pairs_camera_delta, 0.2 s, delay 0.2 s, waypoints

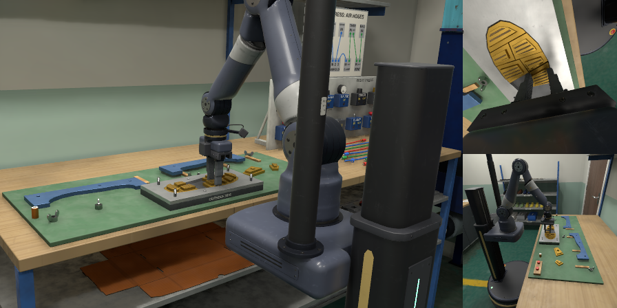R -50 74 1365, -3 97 24, 55 22 -81, 32. Base. Camera 457, 4 -97 -24

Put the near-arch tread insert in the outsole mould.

position x=+0 y=+1 z=+0 rotation rx=+0.0 ry=-0.2 rz=+0.1 grip=+10 | base forward=+0 left=+0 turn_left=+0.0
